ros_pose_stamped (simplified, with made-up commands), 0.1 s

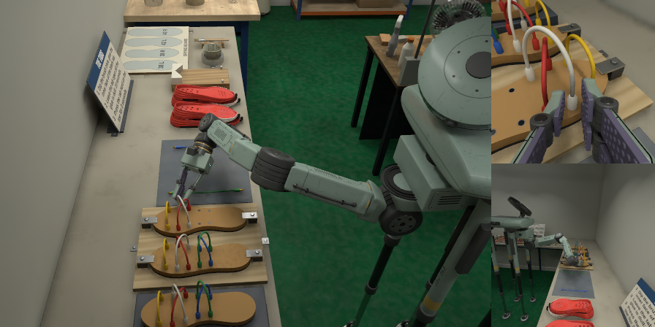R 808 -185 72, 42 77 -48, 88 -48 0, 17. Base. Camera 736 752 1027, -9 -74 -66, -99 10 3
pose: {position: {x: 0.8075, y: -0.1854, z: 0.0719}, orientation: {x: -0.739, y: -0.439, z: -0.441, w: 0.259}}
gripper: {position: 0.0165}
base: {forward: 0.0000, left: 0.0000, turn_left: 0.000}

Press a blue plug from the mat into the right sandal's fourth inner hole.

pose: {position: {x: 0.7956, y: -0.2097, z: 0.0839}, orientation: {x: -0.776, y: -0.451, z: -0.378, w: 0.227}}
gripper: {position: 0.0236}
base: {forward: 0.0000, left: -0.0001, turn_left: 0.000}
